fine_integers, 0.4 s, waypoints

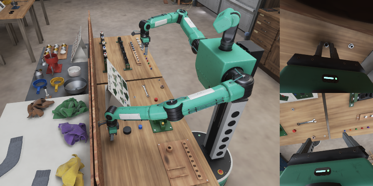R 437 -504 294, 0 0 -100, 0 -100 0, 110. L 800 113 16, 9 0 -100, 6 -100 0, 24. Base. Camera 818 1016 1083, -17 -76 -62, -98 22 1
43669,-50383,29364,-31397,-13,32,11000,80005,11349,1566,-31353,-1011,-1478,2422,0,0,0

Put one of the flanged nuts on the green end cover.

43675,-50395,29355,-31407,-11,14,11000,79960,11347,1546,-31351,-1034,-1485,22,0,0,0
